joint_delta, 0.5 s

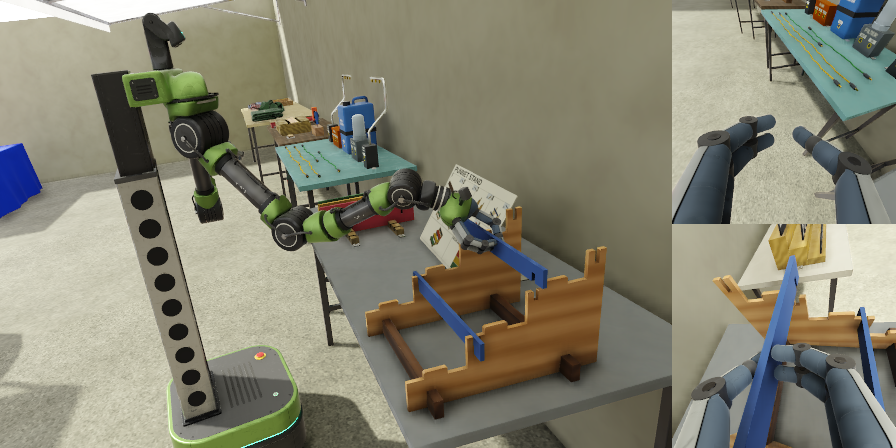R joints 48 39 78 18 -48 109, 594 -818 250, 21 -76 -61, -97 -10 -21, 2, tips 0 -23 146, 12 -4 135, -12 -4 134. L joints 82 6 137 59 -99 79, 282 646 272, 44 69 -57, 85 -53 0, 19, tips 0 18 146, 12 -18 146, -12 -17 147. Torso joints 518. Base. Camera -17 -1588 692, 30 89 -35, 93 -36 -12

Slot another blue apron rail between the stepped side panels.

R499494498503509496498t500529487i500484487m500484487 L500500500500500500499t500500500i500500500m500500500 B500500500
